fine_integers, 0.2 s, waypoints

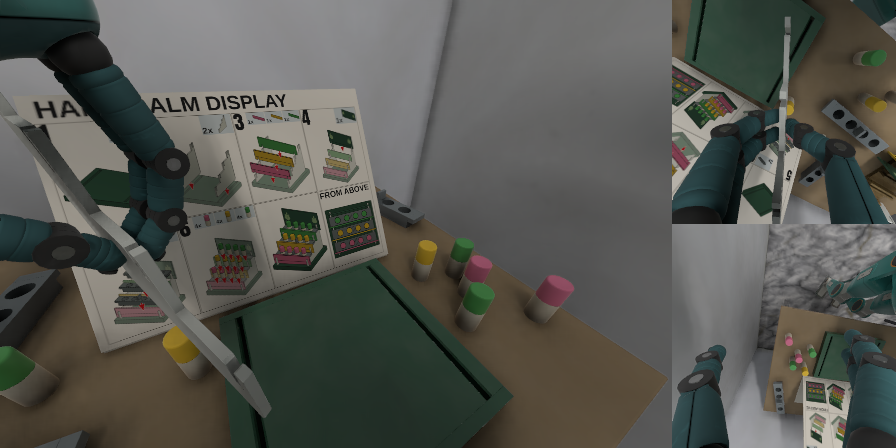R 268 -400 344, 1 1 -100, -54 84 0, 126, tips 0 -75 146, 12 74 147, -12 74 147. L 314 108 213, 10 -2 -99, -75 66 -9, 0, tips 0 7 145, 12 -9 146, -12 -9 147. Base. Head -6 33. Camera 197 -9 293, 83 -9 -55, -10 -99 0
26811,-40006,34447,-8893,30021,39,12610,0,-7489,14558,1152,7365,14673,-1152,7364,14674,31432,10836,21256,-12614,27820,-931,0,0,741,14515,1152,-942,14599,-1151,-887,14680,0,0,0,-1034,5802

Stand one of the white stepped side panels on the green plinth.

26754,-39996,34492,-8893,30015,37,12610,0,-7487,14560,1152,7360,14675,-1151,7360,14675,30074,8422,19657,-7213,29727,-1228,21,0,-1689,13083,1152,954,13698,-1151,1192,13679,-1,4,0,-1022,5802
